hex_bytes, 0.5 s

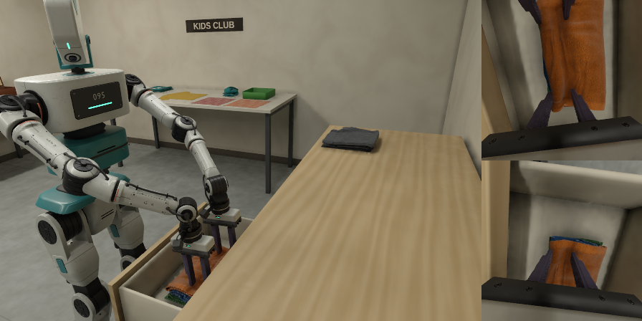R -152 741 852, 8 100 -4, -91 9 41, 46. L -74 742 1012, 8 100 -4, -91 9 40, 46. Base. Camera 1436, -1 36 93, 100 3 0

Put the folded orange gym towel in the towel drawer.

8017BE7F28607F7800A408057BD7E886F7F9803A3D800800800
